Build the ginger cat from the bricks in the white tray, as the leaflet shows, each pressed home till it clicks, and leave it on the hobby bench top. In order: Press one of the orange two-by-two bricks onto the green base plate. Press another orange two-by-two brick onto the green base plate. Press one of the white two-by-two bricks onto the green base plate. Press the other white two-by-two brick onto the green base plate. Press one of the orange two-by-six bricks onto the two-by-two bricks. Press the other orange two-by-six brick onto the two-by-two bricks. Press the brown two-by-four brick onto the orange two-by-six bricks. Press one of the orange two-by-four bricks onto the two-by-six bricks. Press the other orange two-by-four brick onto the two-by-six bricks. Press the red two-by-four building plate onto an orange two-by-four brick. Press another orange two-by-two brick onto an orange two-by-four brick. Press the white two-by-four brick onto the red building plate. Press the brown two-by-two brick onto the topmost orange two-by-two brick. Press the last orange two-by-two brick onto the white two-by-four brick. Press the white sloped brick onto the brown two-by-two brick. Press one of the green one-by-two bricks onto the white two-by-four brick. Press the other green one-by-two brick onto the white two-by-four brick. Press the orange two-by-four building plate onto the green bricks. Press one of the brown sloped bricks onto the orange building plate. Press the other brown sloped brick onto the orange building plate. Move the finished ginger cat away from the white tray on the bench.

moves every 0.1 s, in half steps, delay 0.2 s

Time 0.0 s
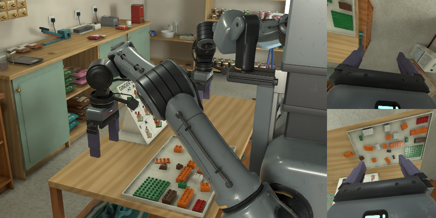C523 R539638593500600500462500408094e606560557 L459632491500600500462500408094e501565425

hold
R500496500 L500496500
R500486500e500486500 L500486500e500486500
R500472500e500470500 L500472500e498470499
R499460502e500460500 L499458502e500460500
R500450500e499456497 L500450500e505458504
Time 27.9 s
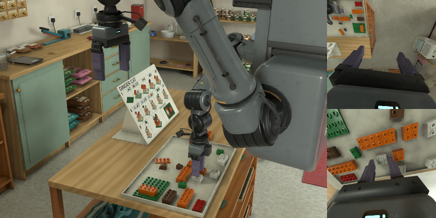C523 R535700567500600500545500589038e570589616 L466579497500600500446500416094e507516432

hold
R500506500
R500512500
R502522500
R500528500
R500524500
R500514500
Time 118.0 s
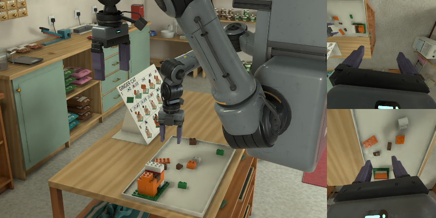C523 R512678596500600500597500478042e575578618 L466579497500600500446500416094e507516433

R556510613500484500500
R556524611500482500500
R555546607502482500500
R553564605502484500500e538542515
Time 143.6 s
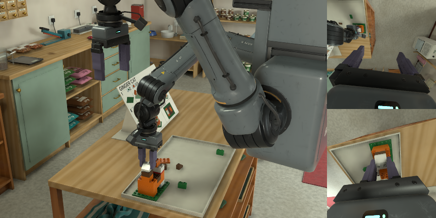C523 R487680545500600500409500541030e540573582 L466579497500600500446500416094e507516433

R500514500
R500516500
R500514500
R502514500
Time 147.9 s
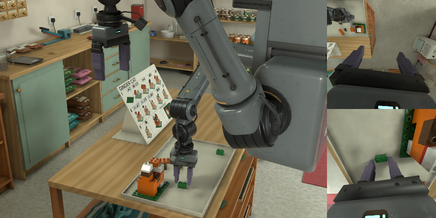C523 R520705556500600500404500529038e554590604 L466579497500600500446500416094e507516433

R500502500
R500502500500500500462
hold
hold
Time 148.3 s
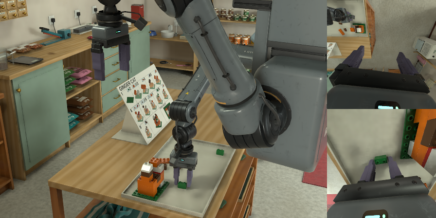C523 R520706557500600500404500529038e554591604 L466579497500600500446500416094e507516433

hold
hold
hold
hold
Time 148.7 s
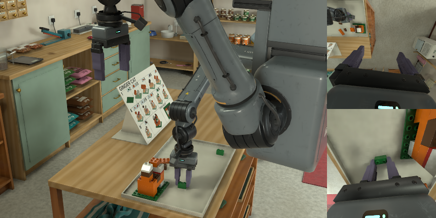C523 R520706557500600500404500529030e554591604 L466579497500600500446500416094e507516433

hold
R496484499500508500500
R492466501500520500500
R484438499500536500500
R480416499500554500500
R474402498500568498500
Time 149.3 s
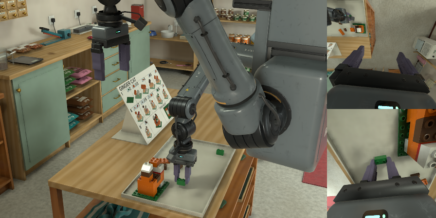C523 R518699556500600500410500543030e555587605 L466579497500600500446500416094e507516433

R470402499500576498500
R468416497500580500500
R468436497500582500500e495472491
R468466497500582498500e485468479
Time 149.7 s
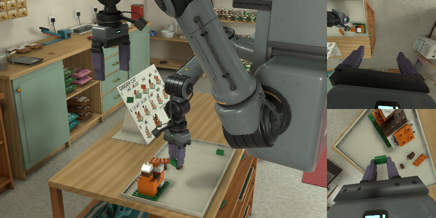C523 R512678556500600500447500585030e557579606 L466579497500600500446500416094e507516433

R468486497500580500500e483484479
R472498497500578500500e486510487
R472500497500574500500e486506487
R476500496500558500500e487490483
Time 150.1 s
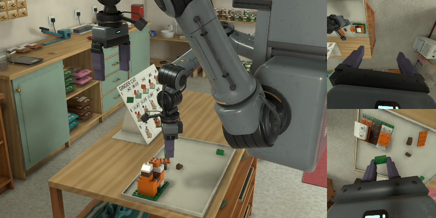C523 R504673555500600500513500599030e554576602 L466579497500600500446500416094e507516433

R484500497500542500500e490492486
R490500500502526500500
R496500501500512500500
hold
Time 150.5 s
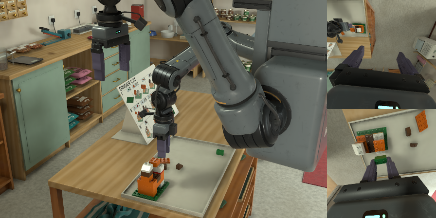C523 R501673555500600500539500592030e552575599 L466579497500600500446500416094e507516433

hold
hold
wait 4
R500508500
R500518498
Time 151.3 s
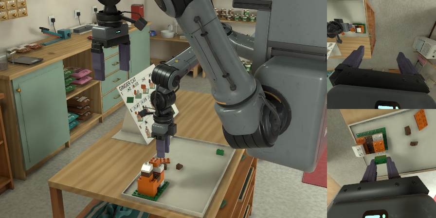C523 R501673555500600500541500591030e552575600 L466579497500600500446500416094e507516433

R500526498
R500528500
R498526502
R498522502
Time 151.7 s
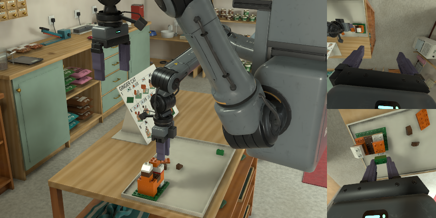C523 R501677555501600500541500591030e551578599 L466579497500600500446500416094e507516433

R498516502
R500512500
R500510500
R500508500
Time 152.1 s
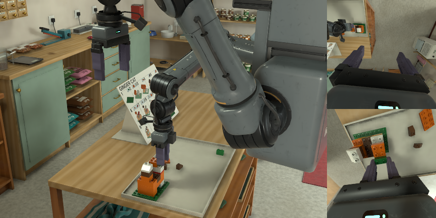C523 R501682555500600500541500591030e550581599 L466579497500600500446500416094e507516433

R500506500
R500506500
R500508500
R500510500
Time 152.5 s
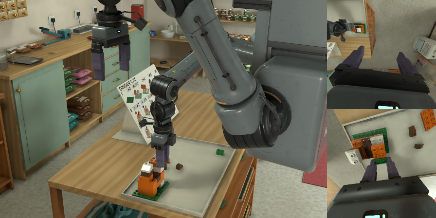C523 R501683555500600500541500591030e550582599 L466579497500600500446500416094e507516433

R500510500
R500510500
hold
hold
R500506500
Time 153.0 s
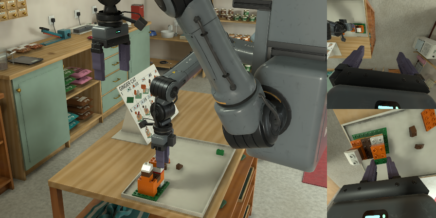C523 R501684555500600500541500591030e550582599 L466579497500600500446500416094e507516433

R500502500500500500510
R500500500500500500508
hold
hold
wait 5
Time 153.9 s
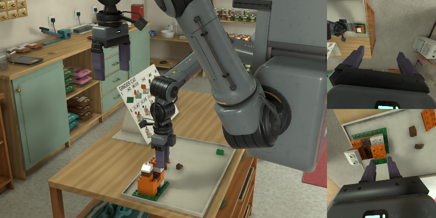C523 R501684555500600500541500591038e550582599 L466579497500600500446500416094e507516433

hold
R500484500
R502468500
R507464507500504500500
R515468519500512500500
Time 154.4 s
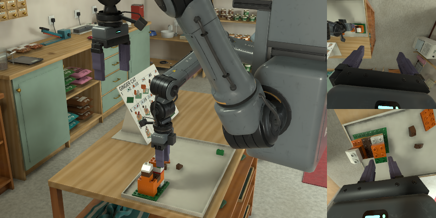C523 R501680555500600500541500591038e551580599 L466579497500600500446500416094e507516433

R536482539500526500500e538484537
R557494560500540500500
R576500576500552500500
R585502586500560500500
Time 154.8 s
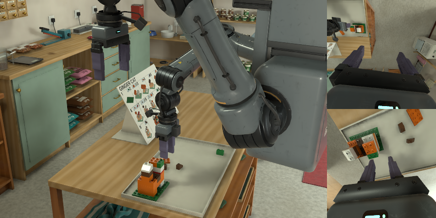C523 R511676566500600500562500579038e559577607 L466579497500600500446500416094e507516432

R588500590500562498500
R588500590500562498500e610504555
R588500588500562500500e618502547
R590504591500562500500e623508537
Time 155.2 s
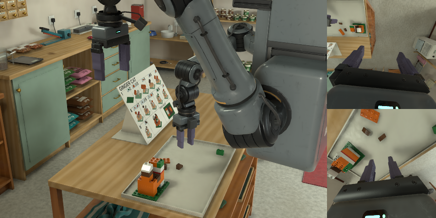C523 R530676585500600500591500541038e583579622 L466579497500600500446500416094e507516432

R588514590500562498500
R588530588500562498500
R588552588500560500500
R585572586500558500500
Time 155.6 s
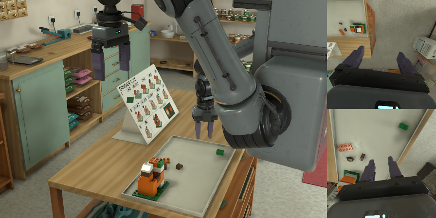C523 R547679603500600500600500500038e610583629 L466579497500600500446500416094e507516432

R571578573502550498500
R555572556502538498500e543524495
R533554532500522500500e521512497
R514532515500510500500
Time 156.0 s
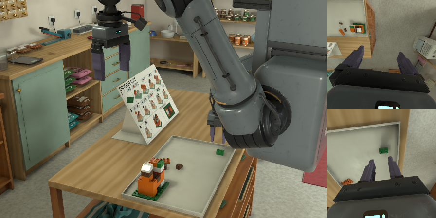C523 R563695619500600500593499463038e627591628 L466579497500600500446500416094e507516432

R501514504
hold
R500500500
hold
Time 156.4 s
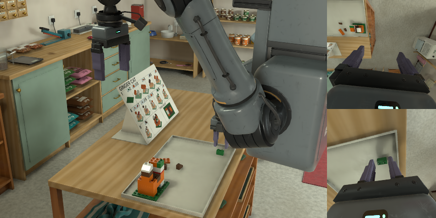C523 R565700621500600500591499459038e627591628 L466579497500600500446500416094e507516432

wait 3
R500506498
R498512498
R498522498
R500528500
R500524500
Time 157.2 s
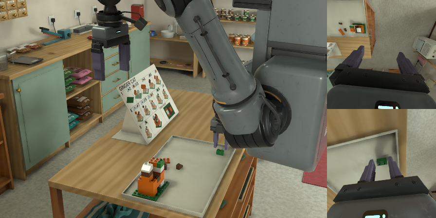C523 R565703620501600500591499459038e626592628 L466579497500600500446500416094e507516432

R500514500e504516499
R500506502e504512499
hold
hold
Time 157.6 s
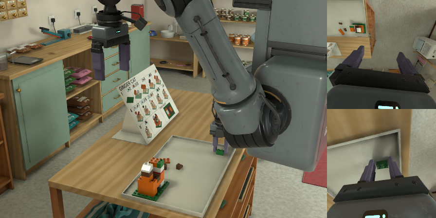C523 R565706620501600500591499459038e625595628 L466579497500600500446500416094e507516432

R498500500500500502462
hold
hold
hold
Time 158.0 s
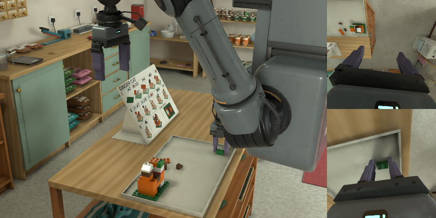C523 R565706620500600500591500459038e625595628 L466579497500600500446500416094e507516432

hold
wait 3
R500484500
R495464495500496500500
R478436484500488500500
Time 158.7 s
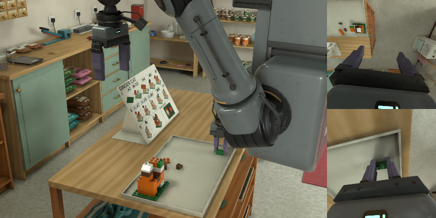C523 R565705620500600500591500459030e626595628 L466579497500600500446500416094e507516432

R457412468500476498500
R432400450500462498500
R412400436500450500500e416458504
R401416426500444500500e391446497
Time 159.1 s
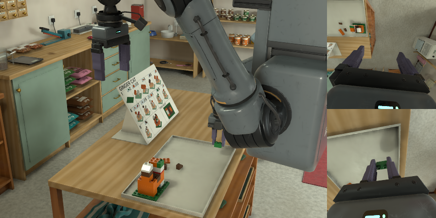C523 R558690615500600500596500472030e621589629 L466579497500600500446500416094e507516432

R399438426500442498500e376442487
R397466425500442498500e372456476
R399488426498442500500e378476467
R397498424498442500500
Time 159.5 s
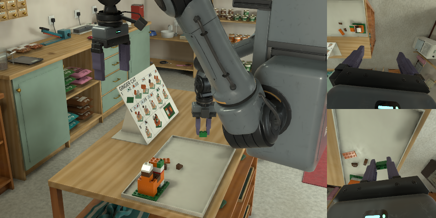C523 R536673600500600501599500514030e595578626 L466579497500600500446500416094e507516433

R399500424500444502500
R397500424500444502500
R399502426500442500500
R399500428500442502500e402492422
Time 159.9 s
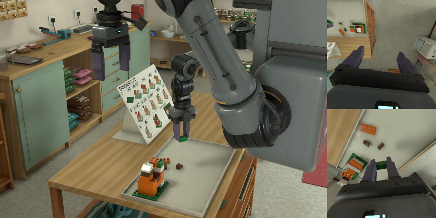C523 R511673581501600500580500560030e570577615 L466579497500600500446500416094e507516433

R403498428500446502500e413490418
R419498441500454502500e431496427
R439500455500464502500e451496441
R464500474500480502500e474498465
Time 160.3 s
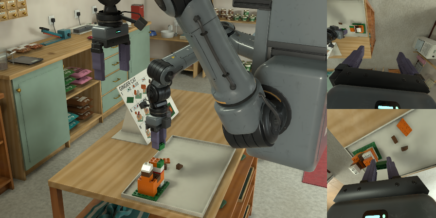C523 R490673565500600500549500587030e550575598 L466579497500600500446500416094e507516433

R484500489500492500500e490500486
Re498500498
R500500500
hold
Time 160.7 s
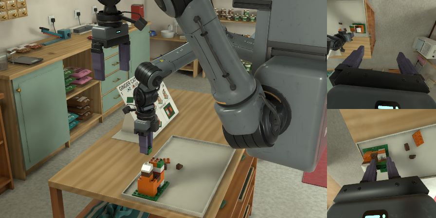C523 R485673562500600500541500591030e546575592 L466579497500600500446500416094e507516433

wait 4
R500508500
R500518500
R502526500
R502530500
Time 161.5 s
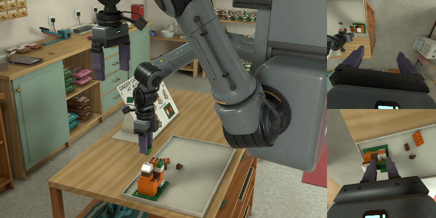C523 R485674562500600500541500591030e546576592 L466579497500600500446500416094e507516432

R502528498
R502522498
R502516498
R500512500
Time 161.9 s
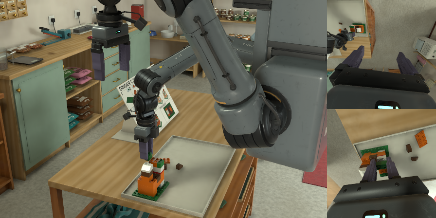C523 R486681562500600500541500591030e545580592 L466579497500600500446500416094e507516432

R500510500
R500508500
R500506500
R500506500
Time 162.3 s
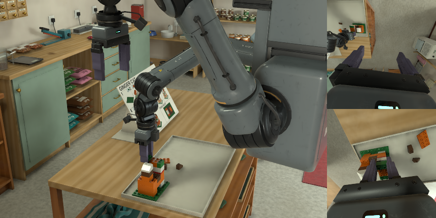C523 R486683562500600500541500591030e545581592 L466579497500600500446500416094e507516432

R500508500
R500510500
R500510500
R500510500
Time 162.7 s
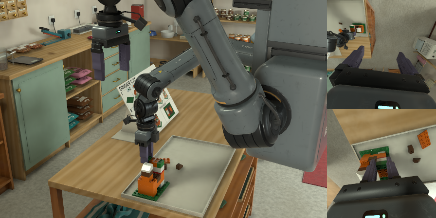C523 R486684562500600500541500591030e545582592 L466579497500600500446500416094e507516432

hold
hold
R500506500
R500502500500500500510
R500500500500500500508
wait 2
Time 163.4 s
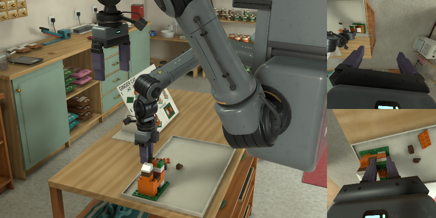C523 R486684562501600500541500591030e545582592 L466579497500600500446500416094e507516432

hold
hold
hold
hold
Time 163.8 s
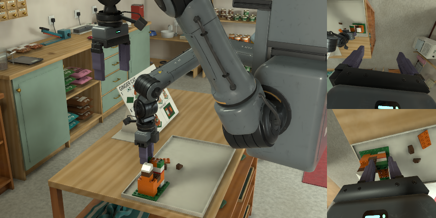C523 R486684562501600500541500591038e545582592 L466579497500600500446500416094e507516432

R500484500
R501466504500498502500
R506452521500492502500
R517454543500486500500
R528484574500476500500
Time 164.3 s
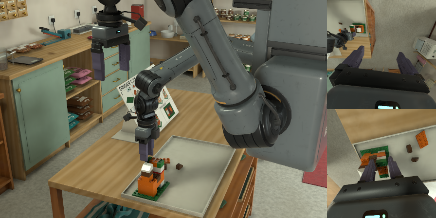C523 R487676565500600500537500593038e547578594 L466579497500600500446500416094e507516432

R538524600500466500495
R543560615500462498500
R543580617500462500500e538526541
R538586600500466500500e532544536
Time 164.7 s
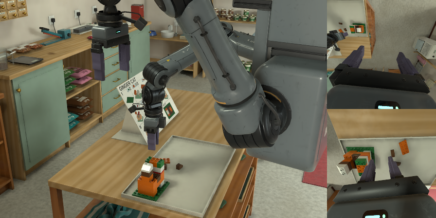C523 R495684587500600500512500599033e556577605 L466579497500600500446500416094e507516432

R529578578500474500500e525554529
R517558545500484500500
R508536522502492500500
R501516506
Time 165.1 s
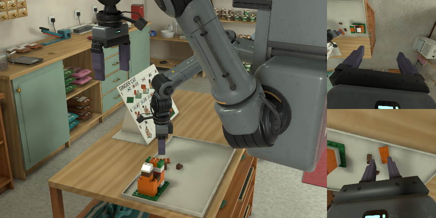C523 R501698601501600499496501600033e561587610 L466579497500600500446500416094e507516433

hold
hold
hold
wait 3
R500506500
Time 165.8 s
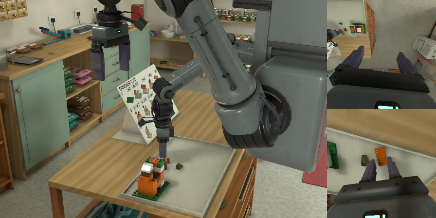C523 R501700602500600500494500600033e561588610 L466579497500600500446500416094e507516433

R498512500
R498522500
R500528500
R502526500
R500518500
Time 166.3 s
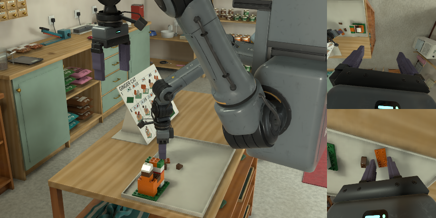C523 R500703602500600500494500600033e560591609 L466579497500600500446500416094e507516433

hold
hold
R500500500500500502467
hold
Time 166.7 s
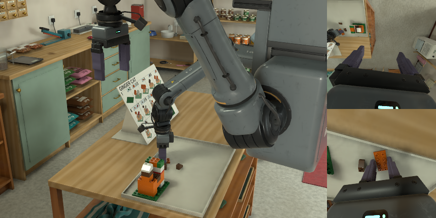C523 R501706602500600500494500600033e560592609 L466579497500600500446500416094e507516433

hold
hold
hold
hold
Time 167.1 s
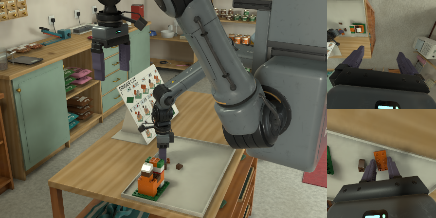C523 R501706602500600500494500600029e560592609 L466579497500600500446500416094e507516433

hold
hold
R500484498
R499464494500502500500
R495434473500510500500
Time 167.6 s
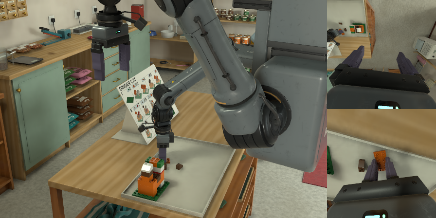C523 R501705602500600500494500600024e560591610 L466579497500600500446500416094e507516433

R491410446500518498500
R484396414500526498500
R481396387498534500500e475448471
R479418377498538500500
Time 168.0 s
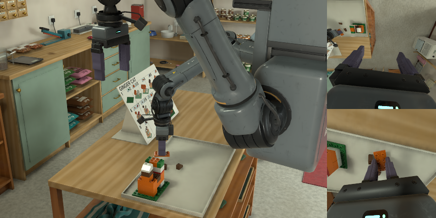C523 R499687590499600500508500600024e561582609 L466579497500600500446500416094e507516433

R478442379500538498500
R483470396500532498500
R488490419500526500500
R494500452498516500500
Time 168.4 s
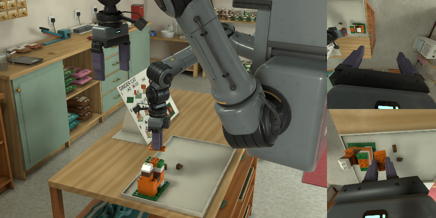C523 R494673565500600501534500594024e552576600 L466579497500600500446500416094e507516433

R496500479498506500500
R497500493
hold
hold
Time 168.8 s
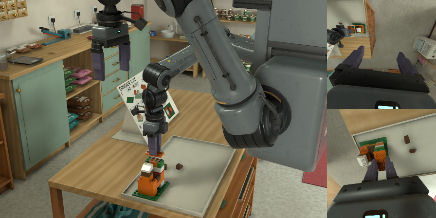C523 R493673558500600500541500591024e549578597 L466579497500600500446500416094e507516433

hold
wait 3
R500504500
R502510500
R502514500
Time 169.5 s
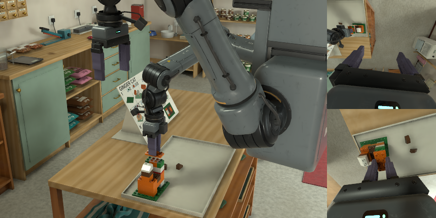C523 R493674558500600500541500591024e549578597 L466579497500600500446500416094e507516433

R500516500
R500516500
R500512500
R500508500
